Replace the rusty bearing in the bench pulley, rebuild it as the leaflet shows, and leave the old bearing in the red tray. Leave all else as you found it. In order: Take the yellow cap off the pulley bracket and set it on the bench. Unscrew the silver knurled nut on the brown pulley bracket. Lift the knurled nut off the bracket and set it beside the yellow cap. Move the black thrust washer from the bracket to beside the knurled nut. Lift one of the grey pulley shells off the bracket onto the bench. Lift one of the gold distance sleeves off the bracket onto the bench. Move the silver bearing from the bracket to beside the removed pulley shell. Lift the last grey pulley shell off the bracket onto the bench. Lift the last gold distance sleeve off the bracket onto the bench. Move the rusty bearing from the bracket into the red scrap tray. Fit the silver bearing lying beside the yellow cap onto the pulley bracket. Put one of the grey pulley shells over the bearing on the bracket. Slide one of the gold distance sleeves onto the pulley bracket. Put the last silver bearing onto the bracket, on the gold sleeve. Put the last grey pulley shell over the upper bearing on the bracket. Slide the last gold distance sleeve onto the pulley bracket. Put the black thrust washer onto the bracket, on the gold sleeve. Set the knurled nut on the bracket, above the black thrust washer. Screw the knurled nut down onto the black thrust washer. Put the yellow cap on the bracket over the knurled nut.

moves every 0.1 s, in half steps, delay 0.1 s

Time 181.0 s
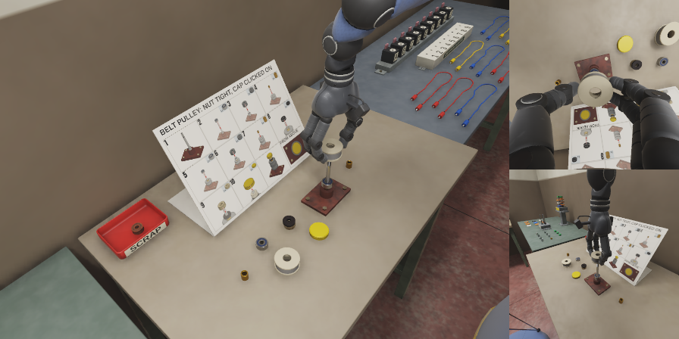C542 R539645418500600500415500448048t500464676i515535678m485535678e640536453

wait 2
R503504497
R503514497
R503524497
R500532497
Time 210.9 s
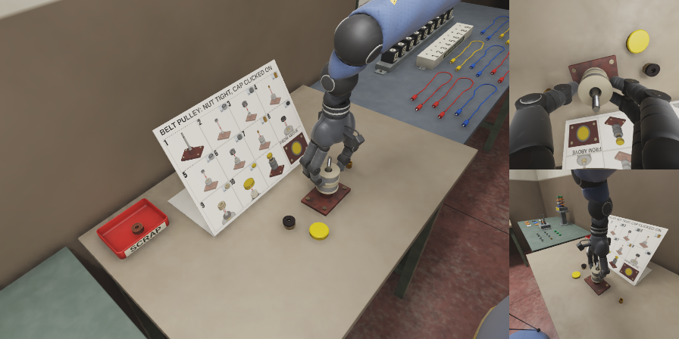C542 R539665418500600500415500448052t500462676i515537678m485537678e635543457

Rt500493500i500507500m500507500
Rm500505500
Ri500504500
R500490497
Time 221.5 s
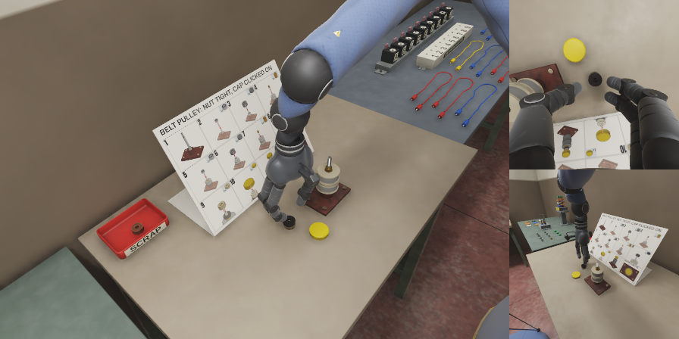C542 R513670395500600500414500448040t500468677i515531678m485531678e598539447

R499500499
hold
hold
hold
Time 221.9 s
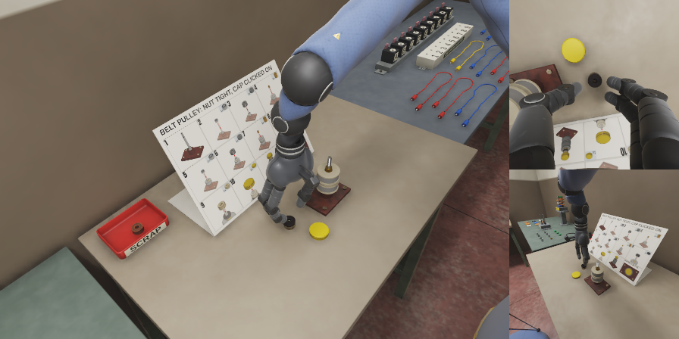C542 R513671395500600500415500448040t500468677i515531678m485531678e597539448

R500514497
R500528497
R500540497
R500538497
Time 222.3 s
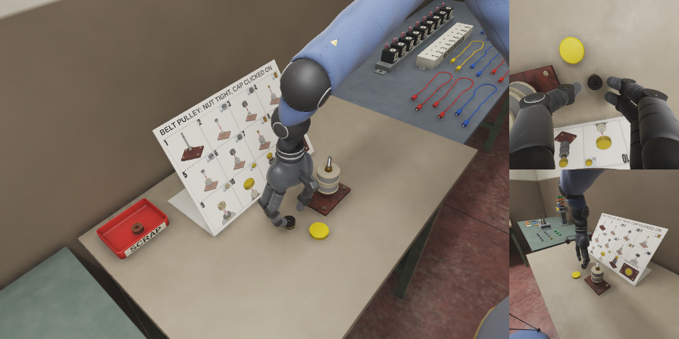C542 R513675395500600500414500448040t500468677i515531678m485531678e596542449

R501530499e490518507
R501518499t500504500i500497500m500496500
R500506497i500496500
Rt500504500m500496500
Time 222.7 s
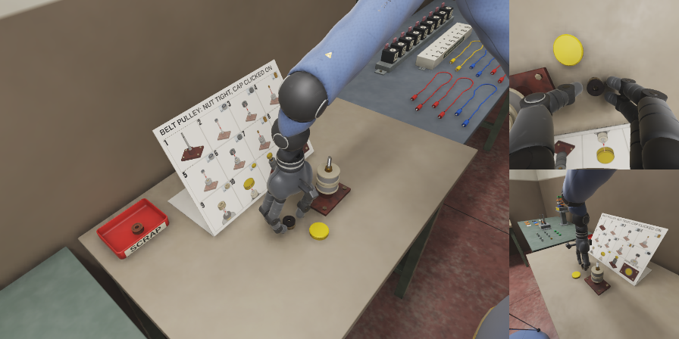C542 R513681395500600500414500448037t500470676i515530678m485529678e593545450

R500500497i500499500
Rt500505499i500497500m500496499
Rt500505500i500496500m500495500
Rm500495500
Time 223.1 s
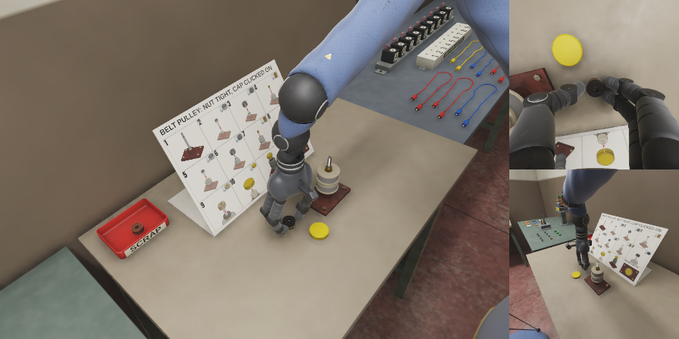C542 R513681395500600500415500448029t500474676i515527678m485525678e593545450

Rt500504500i500496500m500496500
Rt500499500i500496500m500501500
hold
Rt500502499i500501500m500498499
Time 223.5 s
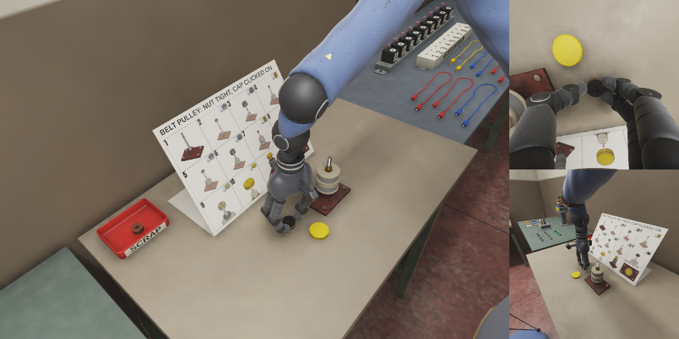C542 R513681395500600500415500448025t500476677i515523678m485524678e593545450

Rt500506499i500499500m500495499
hold
Ri500498499
Ri500497499
Rt500505498m500495498
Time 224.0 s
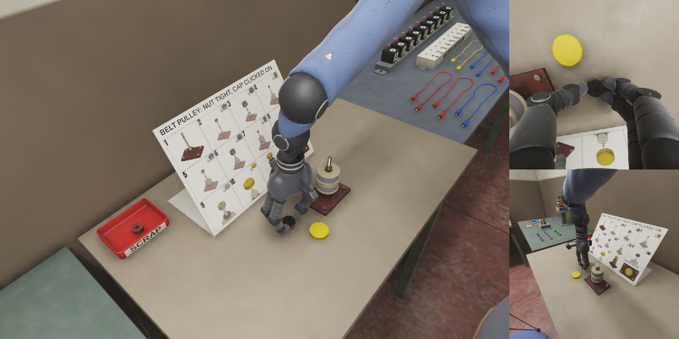C542 R513681395500600500415500448023t500477677i515523678m485523678e593545450

hold
R500494497t500506498i500496499m500494498
R500476497
R501454499
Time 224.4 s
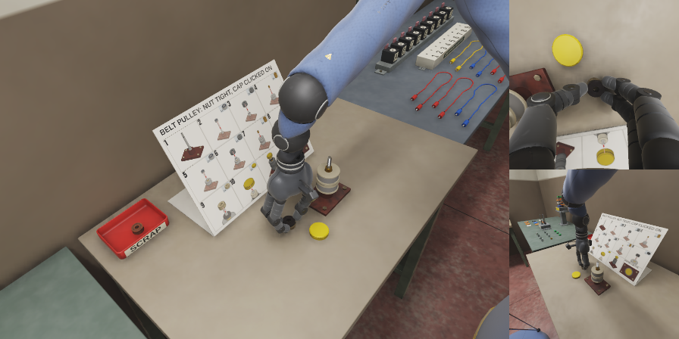C542 R513681395500600500415500448023t500477676i515523678m485523678e593545450

R507426502e537464491
R511404506t500506498m500493499e552452488
R519392515t500507498i500496499e567452491
R531396526i500495498m500493498e577458495
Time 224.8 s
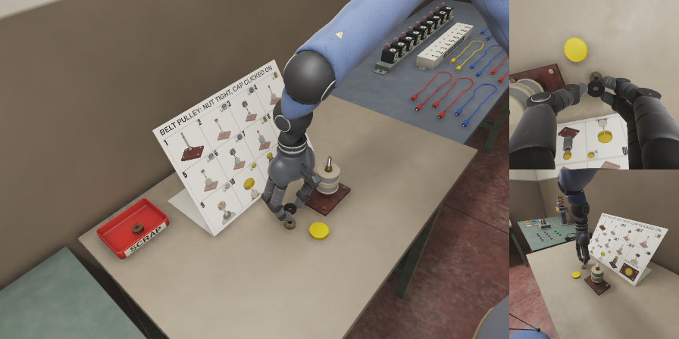C542 R514667396500600500415500448023t500477676i515522678m485523678e601538448

R545408538e588468502
R554420548e595478506
R565440557m500493498e600492512
R572458564e601506516
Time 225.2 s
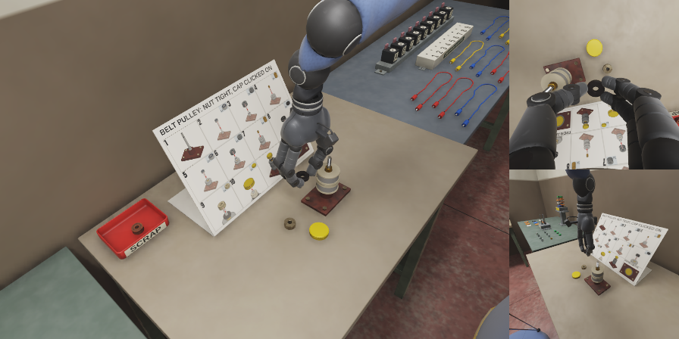C542 R523648403499600500415499448022t500477677i515522677m485522678e619530447

R569484562e590518521
R561504553e570526520
R539518532
R516518512
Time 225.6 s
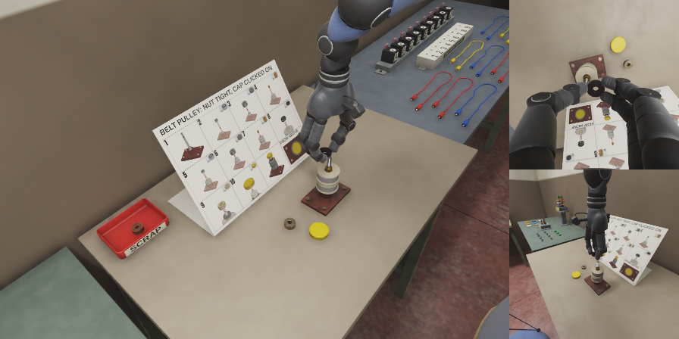C542 R537644416499600499415499448022t500477677i515522677m485522678e639533451

R504512502
R500506497
hold
hold
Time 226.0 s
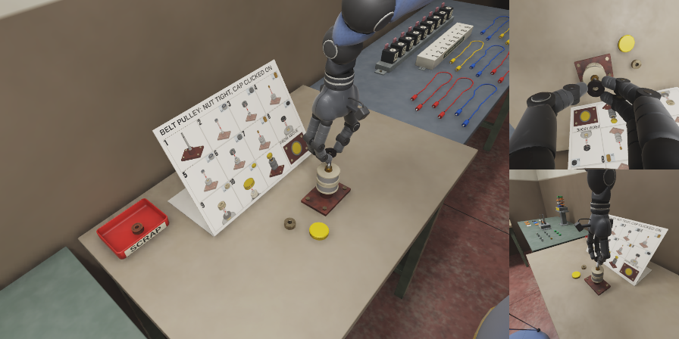C542 R539647418500600500415500448022t500477677i515522677m485522678e640535452

hold
R501504499
R501512499
R501516499
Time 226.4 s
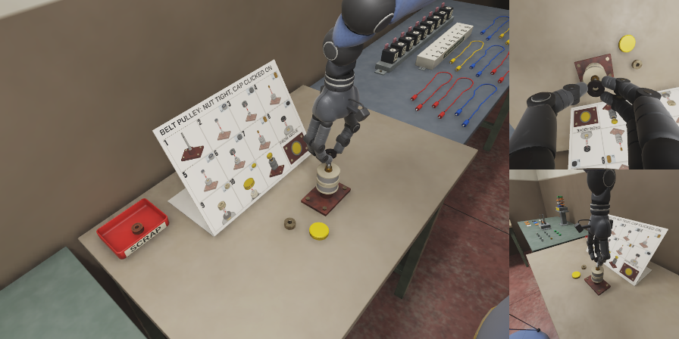C542 R540648418500600500414500448022t500477677i515522677m485522678e640535452

R500518497
R500526497
R500532497e492514510
R500526497
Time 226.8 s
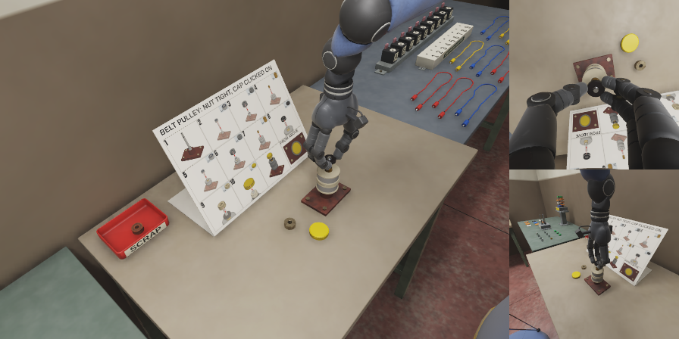C542 R540653418500600500415500448022t500477677i515522677m485522678e639538454

R500514497t500506498i500497499m500494498
R500506497t500502500i500499500m500498500
R500502497t500499500i500501500m500501500
Rt500498500i500502500m500502500
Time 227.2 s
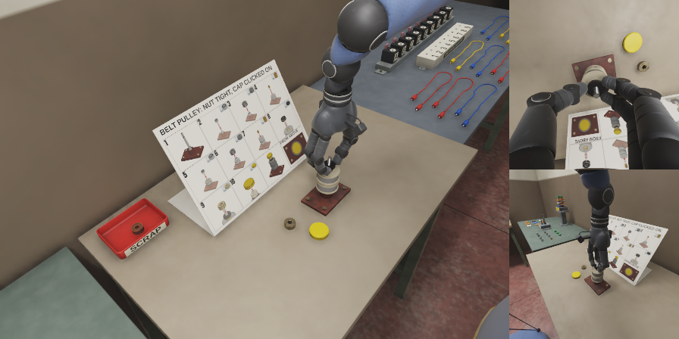C542 R540657418500600500415500448023t500477677i515522677m485523679e637539455

Rt500497500i500503500m500503500
Rt500496500i500504500m500504500
Rt500493500i500507501m500506500
Ri500504500
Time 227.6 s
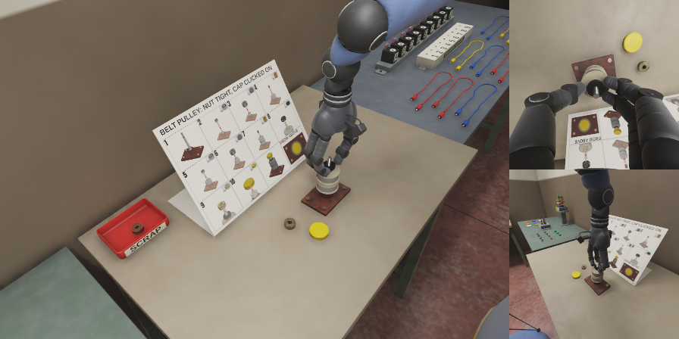C542 R539657418500600500415500448031t500473677i515526678m485526679e637539455

Ri500503500
Rt500499500i500501500
R500488497
R500470497
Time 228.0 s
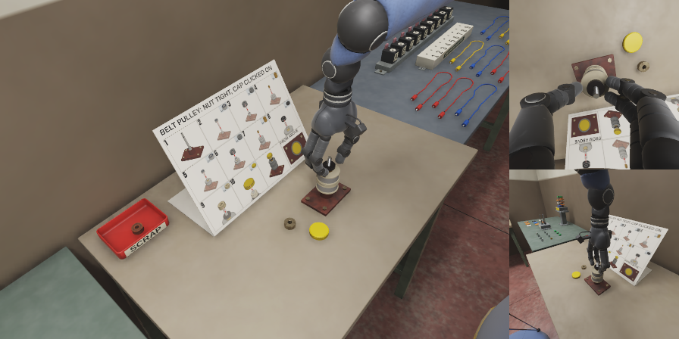C542 R539657418500600500415500448039t500468677i515529678m485530679e637539455

R500452497
R499440496
R491440487e504472480
R473454470e477468478
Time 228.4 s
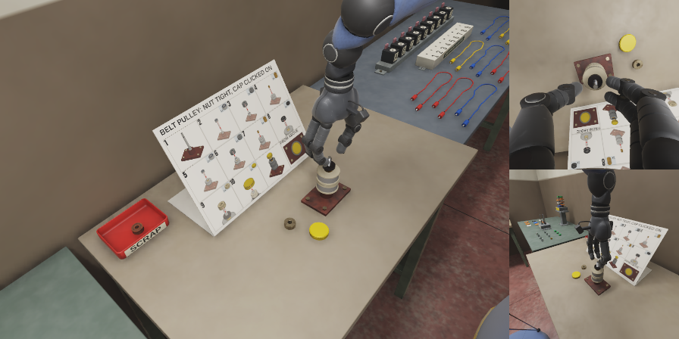C542 R539647418500600500414499448039t500468677i515530678m485530679e640536453

R451472452e446472479
R433494434e417482480
R427520428e403492482
R427542428e397506488
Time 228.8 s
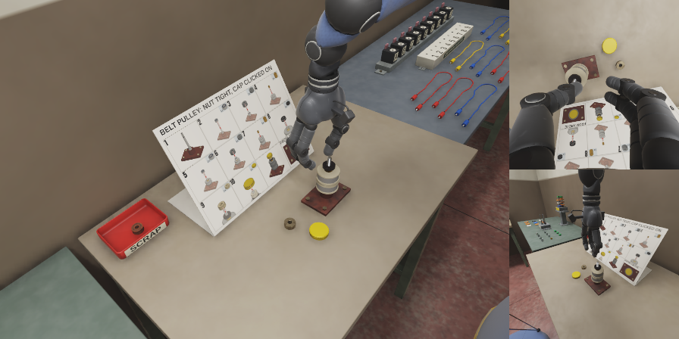C542 R528643408500600500414500448039t500468677i515530678m485530679e629529448

R437560439e401520495
R449580449e411536503
R464588463e426546510
R479586476e444550516
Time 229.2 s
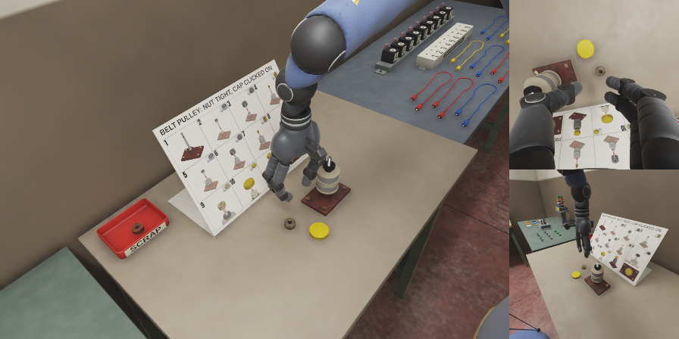C542 R515658397501600500414501448039t500468677i515530678m485530679e607531445

R491570487e465542518
R497546494
R501524499
R501510499
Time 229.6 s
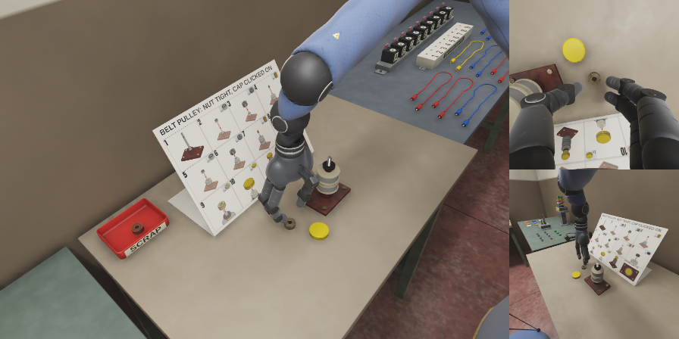C542 R513671395500600500414500448039t500468677i515530678m485530679e597539447

R500504497
hold
hold
hold
R503512497
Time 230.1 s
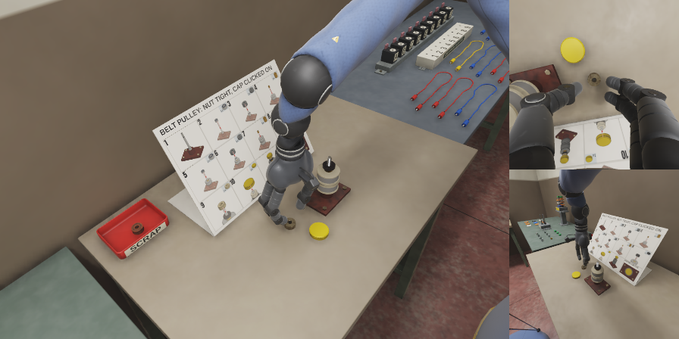C542 R513672395500600500415500448039t500468677i515530678m485530679e597540448

R503528497
R503540497
R501540499e485524508
R503530497
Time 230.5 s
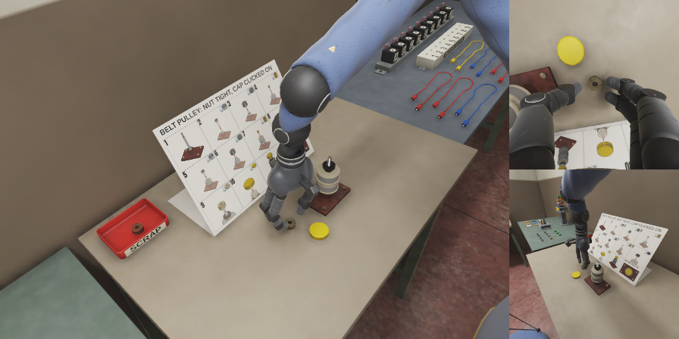C542 R513679395500600500415500448039t500468677i515530678m485530679e595544449

R500514497t500505499i500496500m500495499
R500506497t500503499i500498500m500497499
R500504497t500506498i500496499m500495498
Rt500501500i500499500m500499500
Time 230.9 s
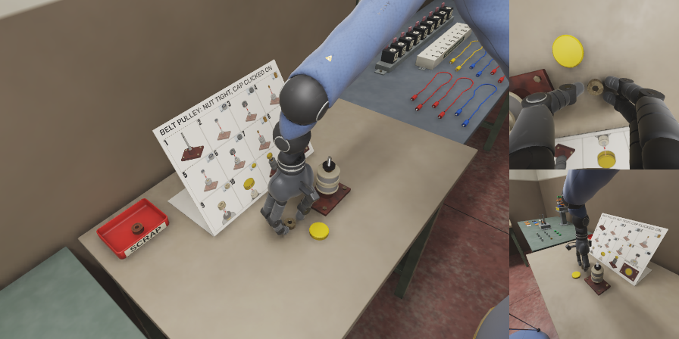C542 R514682395500600500415500448033t500472676i515527678m485527678e593546450

Rt500503500i500498500m500498500
Rt500501501i500498501m500499501
Rt500503501i500496501m500496501
Rt500504500i500495500m500496500
Rt500505500i500494500m500495500
Rt500505500i500495500m500495500
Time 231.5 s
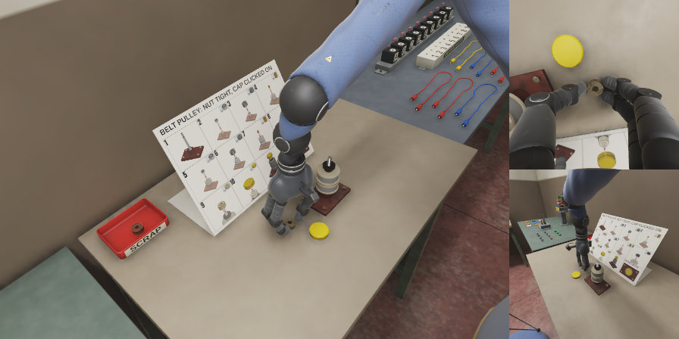C542 R514683395500600500415500448025t500476677i515523678m485523678e593546450

Rt500502499i500498499m500498499
Rt500505498i500496498m500496498
Rt500507497i500495498m500495498
hold
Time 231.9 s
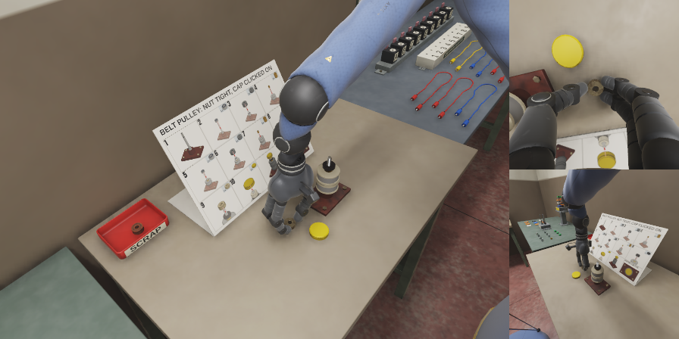C542 R514683395500600500415500448021t500477677i515521678m485522678e593546450

Rt500508497i500495498m500494498
Rt500507498
hold
hold
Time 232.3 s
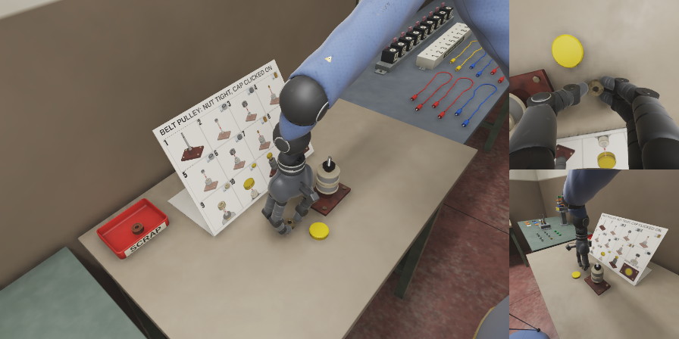C542 R514683395500600500414500448020t500478676i515520678m485521678e593546450

R500476497
R501452499
R506420500e539460492
R511400506e553448487
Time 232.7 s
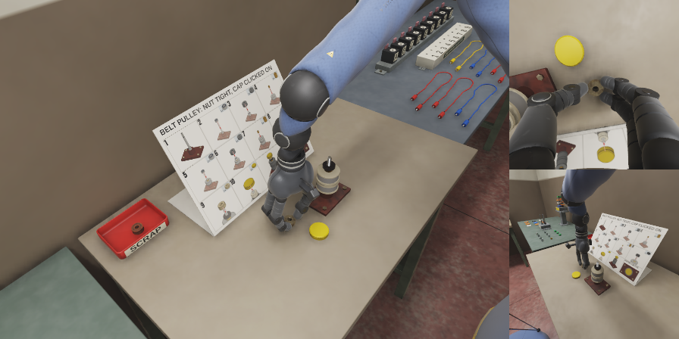C542 R514679395500600500415500448020t500478676i515520677m485521678e595544450

R518390514e566448489
R529392523e577456493
R541400536e587464497
R552412545e593474502
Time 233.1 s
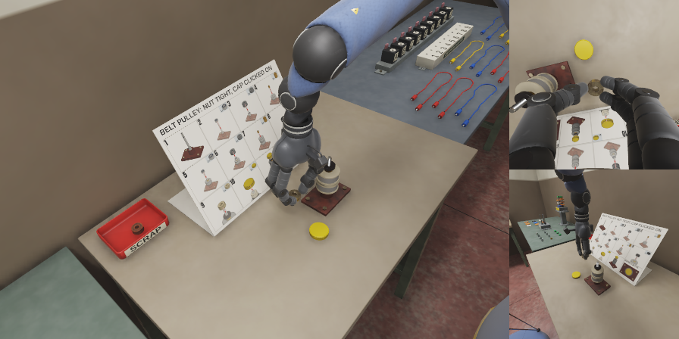C542 R517657398499600500414499448020t500478676i515520677m485521678e609533447

R562428557e603488509
R572448564e603502515
R570478563e591516520
R562500557e574524522
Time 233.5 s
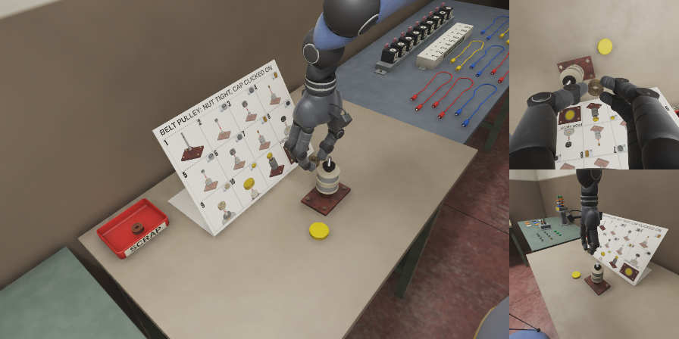C542 R530642410499600499415499448020t500478676i515520677m485521678e630530448

R542516538e543524518
R518518516e516516512
R504514502
R500506497
